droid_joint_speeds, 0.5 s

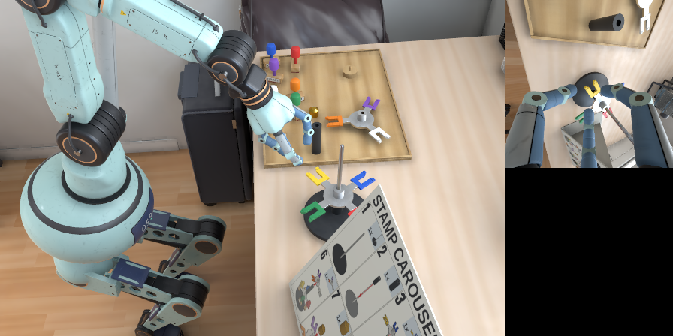R joints 3 -15 119 7 36 3, 452 -8 871, 43 4 -90, 88 -21 42, 42, tips 0 -30 147, 25 15 146, -25 14 146. Torso joints 10. Base. Camera 573 -740 1644, -19 64 -74, 98 21 -7

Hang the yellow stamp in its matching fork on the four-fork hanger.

[-0.11, -0.24, 0.39, 0.88, -0.02, -0.43, 0.70, 0.000, 0.000, 0.000, 0.000, 0.000, 0.000, 0.000, 0.000, 0.000, 0.000, 0.000, 0.000, 0.000]
